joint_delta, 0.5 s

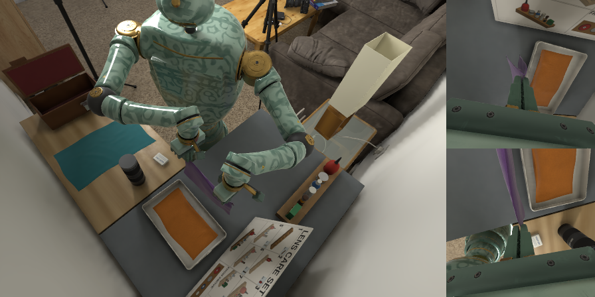R joints 97 -5 -83 90 126 -124 -102, 411 95 174, 6 -4 -100, 86 -50 8, 2. L joints 73 47 -48 104 129 -141 -19, 515 273 175, 6 -5 -100, 86 -50 8, 2. Torso joints 265. Base. Camera 796 297 935, -52 -10 -85, -29 96 6

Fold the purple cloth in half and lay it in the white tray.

R469539550359404449329498 L530282578220261555307498 B500500500
